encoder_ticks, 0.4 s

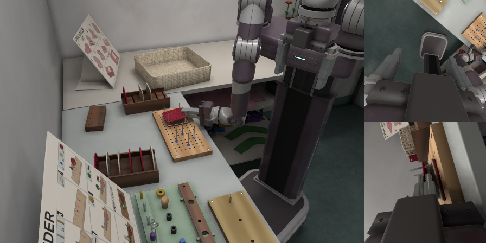R joints -31 83 61 43 94 -81 98, 347 -273 51, 43 -89 -14, -6 13 -99, 4. L joints 1 11 12 102 0 54 -1, 429 198 419, 0 0 -100, 0 -100 0, 94. Torso joints 864. Base. Camera 1049 457 718, -56 -59 -58, -73 68 1
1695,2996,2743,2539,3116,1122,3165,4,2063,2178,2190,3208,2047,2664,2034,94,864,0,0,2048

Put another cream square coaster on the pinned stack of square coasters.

1667,2989,2757,2549,3141,1128,3181,15,2063,2177,2190,3209,2047,2663,2033,94,864,0,0,2048
